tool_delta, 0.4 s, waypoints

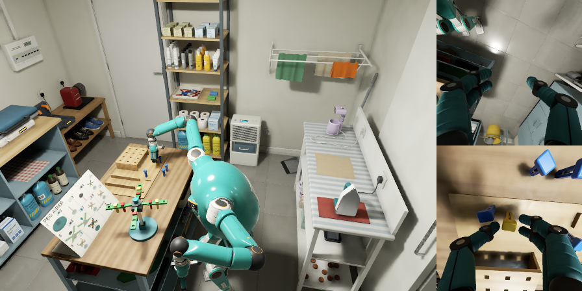R -495 1306 1663, 0 100 0, -7 0 -100, 32, tips 0 -25 145, 12 24 147, -12 24 147. L -164 1159 634, -1 100 -1, 13 -1 -99, 59, tips 0 39 145, 12 -37 146, -12 -37 146. Base. Camera 2201, -1 58 81, 100 2 0

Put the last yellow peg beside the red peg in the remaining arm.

R500500501500500500491t500504500i500495500m500495500 L500500500500500500501t500500500i500500500m500500500 B500500500
